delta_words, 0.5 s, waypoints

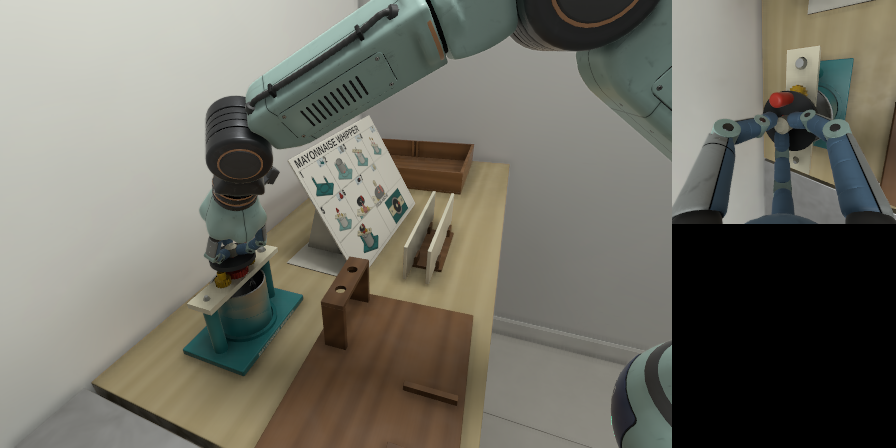R -196 320 522, -31 84 44, 45 54 -71, 13, tips 0 -17 146, 13 5 145, -13 4 145. Base. Camera 498, -3 48 88, 100 6 0

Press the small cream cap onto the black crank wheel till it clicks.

R up 10 away 2 tipnear 1 tipright 1 close 13t500517492i481490488m519492489 B500500500
